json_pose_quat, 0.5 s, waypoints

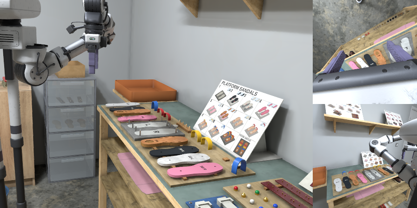R 502 -157 332, 0 0 -100, 0 100 0, 110. Base. Camera 612 -1349 508, 10 96 -25, 99 -9 6
{"arm": {"position": [0.502, -0.157, 0.332], "rotation": [0.000, 0.000, -1.000, 0.000], "gripper": 0.110}, "base": [0.000, 0.000, 0.000]}

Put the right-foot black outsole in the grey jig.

{"base": [0.021, -0.013, 0.036]}
